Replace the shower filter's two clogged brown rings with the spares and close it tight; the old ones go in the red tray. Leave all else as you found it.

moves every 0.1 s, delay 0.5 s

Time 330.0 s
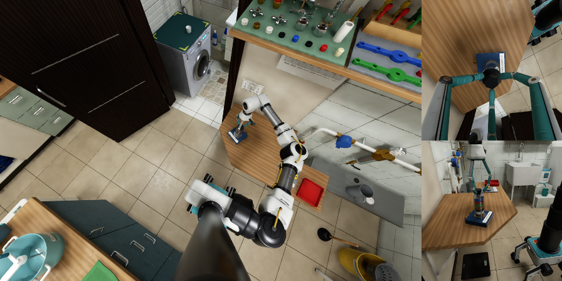C569 R554753377500600500400500508043t500472699i524514699m476514699e597675299

hold
Rt500502500i498499500m502499500
R498499500500499499500t500504500i496498500m503498500
R498499500500497499500m503498500
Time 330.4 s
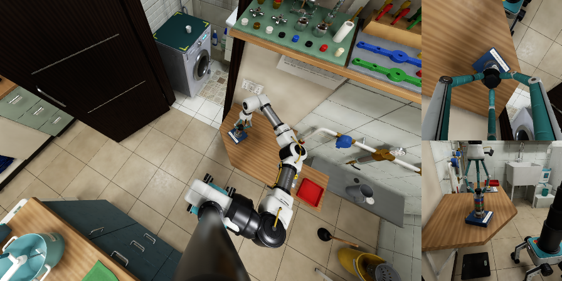C569 R554753377500600500418500558043t500472699i524514699m476514699e597676299

R499499500500490500500t500504500i497498500m503498500
R499499499500480500500t500504500i497498500m503498500
R499499499500462500500t500512497i485491495m515491495
R499498499500445500500t500529489i464479483m536479483
R498498500500432500500t500534485i459476477m542476477
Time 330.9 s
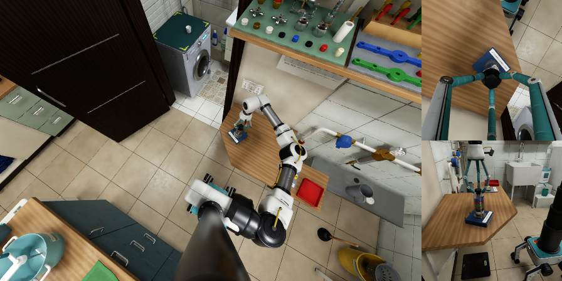C569 R554753377500600500419500559039t500474699i522513699m478513699e597676299

R498497500500427500500t500530487i464477481m539479480
R498497500500425500500t500527489i466478483m537480482
R498497500500424499500t500530488i463476480m541478479
R497497500500424499500t500531487i461475478m542478478
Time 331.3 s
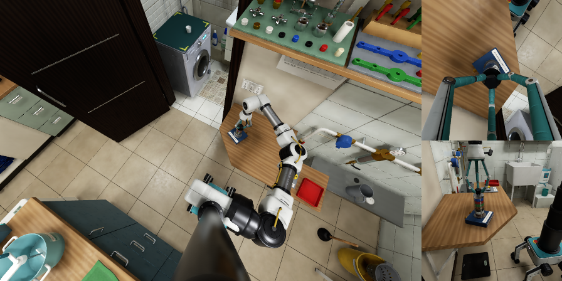C569 R554753377500600500410500543028t500479699i517510699m482510699e597676299

R497497500500424500500
R497497500500424500500
R498497499500424500500t500532486i460475477m542477477
R497496499500424500500
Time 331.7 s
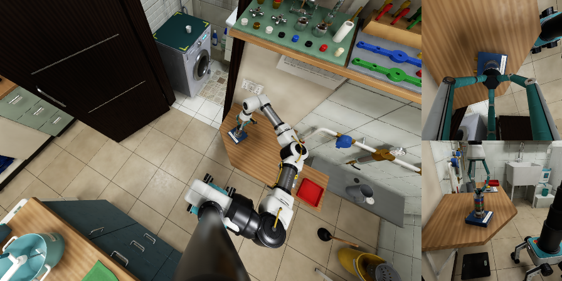C569 R554754377500600500404500471025t500481697i515510698m483509698e597674299

R497496499500424500500
R497496499500424500500t500533486i458474476m544476476
R497496499501424500500t500534486i457473475m545475475
R497496499501424500500
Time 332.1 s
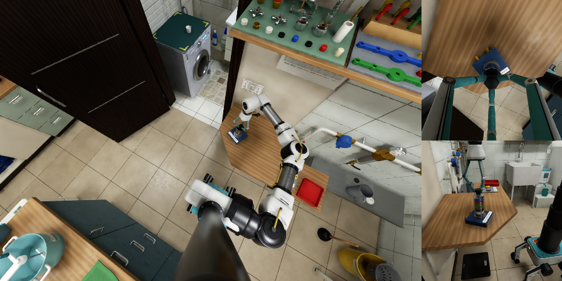C569 R554754377500600500456500410025t500481697i516510698m484510698e597672300

R498496499500424500500
R498496499500424500500t500532486i458473476m544476476
R498496499500424500500t500532487i459474477m543477477
R498496499500424500500
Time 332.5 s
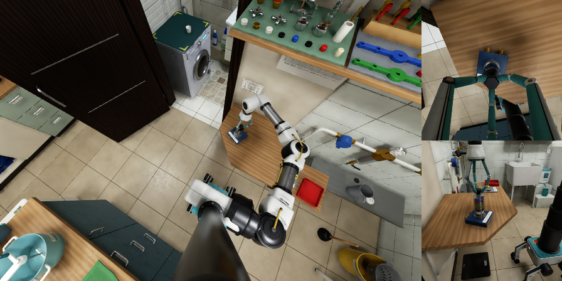C569 R554754377500600499536499407024t500482697i516510698m484510698e597671300

R498496499500424500500
R498496499500424500500
R498496499500424500500t500531487i460474477m542477477
R498496499500424500500
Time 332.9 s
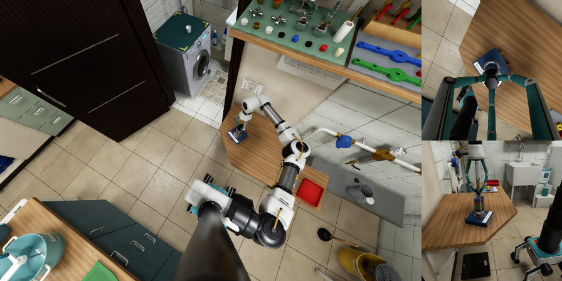C569 R553753377500600500593500463024t500482697i516510698m484510698e597670300

R498495499500424500500
R498495499500424500500m544477476
R498495499500428500500t500532486i459473476
R498495499500447500500
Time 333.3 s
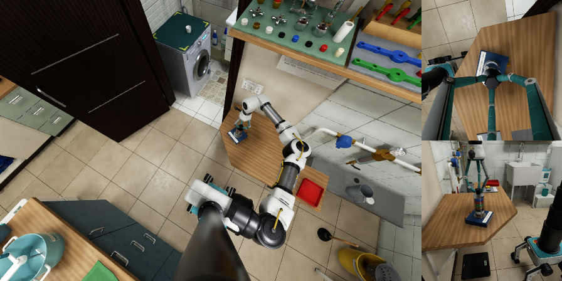C569 R554753377500600500591500542025t500482697i515510698m483510698e597669300

hold
Rm545476475
hold
hold
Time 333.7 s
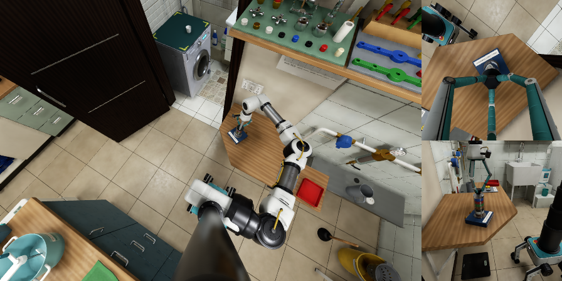C569 R553753377500600500531500595025t500481697i515510698m483510698e597668300

hold
R498498499
hold
hold
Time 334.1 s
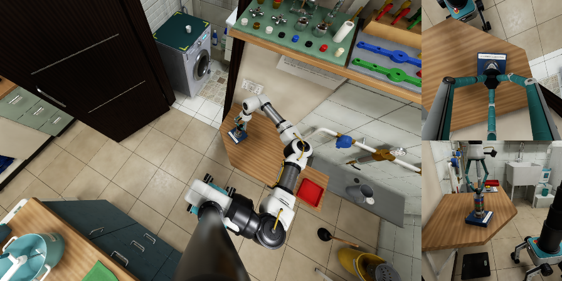C569 R553753377500600500485500599024t500481697i515510698m483510698e598667300

hold
R498497499t500520493i474482488m529485488
R498496500t500504499i495497499m505497499
R498495500t500499500i501500500m499500500
R498496500500504499500t500499500i501501500m499501500
R499497499500524500500t500499499i502501499m499501499
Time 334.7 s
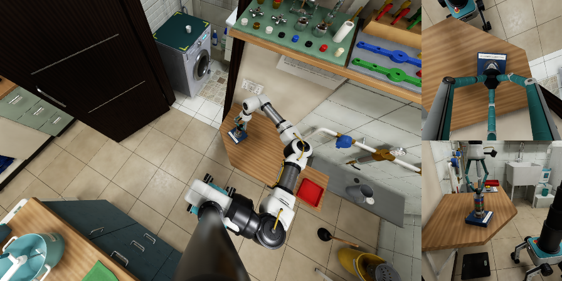C569 R553753377500600501485499599025t500481697i515510698m483510698e598667300

R499499499500546500500t500499500i502501500m499501500
R499499499500565500500t500498500i502501500m498501500
R499500499500573500500
R499500499500576500500m499500499
R499500499500576500500t500501499
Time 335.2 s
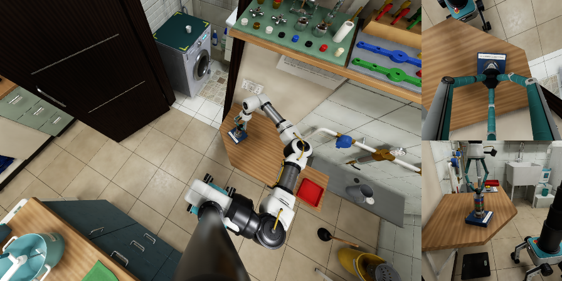C569 R553752377500600501487499599030t500478698i517511698m481511699e598667300

R499500499500577500500t500499500i503502500m499501500
R499499499500577500500t500497501i504502501m498501501
R499499499500577500500
R499499500500577500500t500498502i502501501m498501501
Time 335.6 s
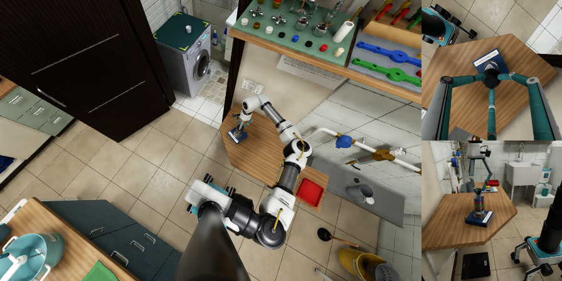C569 R554752377500600500550500586035t500476698i519512698m478512699e598667301

R499499500500577500500t500499501
R498500500500577500500
R498499499501577500500t500499500
R499499499501577500500
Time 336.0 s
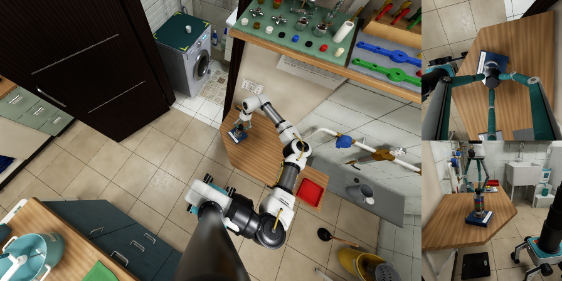C569 R554753377500600500598500521039t500474698i522513699m477513699e597668300

R499499499501577500500
R499499499500577500500
R498499499500577500500
R498499500500577500500
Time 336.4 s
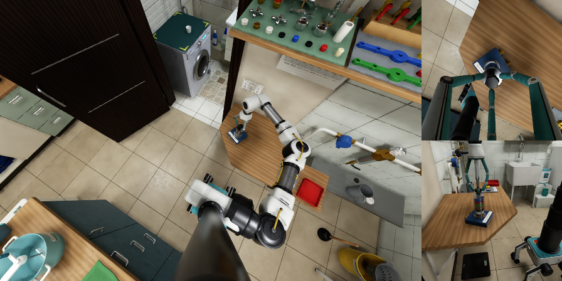C569 R554753377500600500582500442042t500473699i523514699m476514699e597669300

R498500500500577500500
R499500500500577500500
R499499500500577500500
R499499499500577500500
